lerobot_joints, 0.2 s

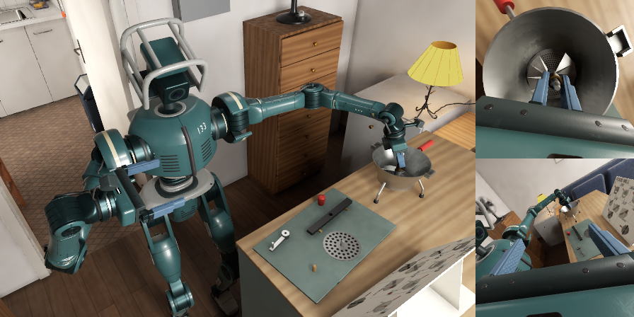R joints 69 39 -14 91 -50 88 -15, 424 -168 457, -8 99 -15, 97 4 -25, 110. L joints 98 84 -92 69 -103 79 37, 434 685 142, 22 27 -94, 78 -63 0, 20. Torso joints 428. Base. Camera 1027 -327 978, -69 39 -61, 52 85 -4
{"right_j1.pos": 69.5, "right_j2.pos": 39.4, "right_j3.pos": -14.4, "right_j4.pos": 91.0, "right_j5.pos": -49.9, "right_j6.pos": 88.1, "right_j7.pos": -15.0, "right_grip.pos": 100, "left_j1.pos": 97.8, "left_j2.pos": 83.7, "left_j3.pos": -92.4, "left_j4.pos": 69.4, "left_j5.pos": -103.4, "left_j6.pos": 78.8, "left_j7.pos": 37.5, "left_grip.pos": 18, "t1.pos": 428.4, "forward.pos": 0.0, "left.pos": 0.0, "turn_left.pos": 0.0}

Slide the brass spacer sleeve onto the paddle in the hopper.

{"right_j1.pos": 69.5, "right_j2.pos": 39.3, "right_j3.pos": -14.5, "right_j4.pos": 91.0, "right_j5.pos": -49.9, "right_j6.pos": 88.1, "right_j7.pos": -15.0, "right_grip.pos": 100, "left_j1.pos": 97.3, "left_j2.pos": 83.7, "left_j3.pos": -92.6, "left_j4.pos": 69.4, "left_j5.pos": -103.3, "left_j6.pos": 78.3, "left_j7.pos": 37.6, "left_grip.pos": 1, "t1.pos": 428.4, "forward.pos": -0.2, "left.pos": 0.0, "turn_left.pos": 0.0}
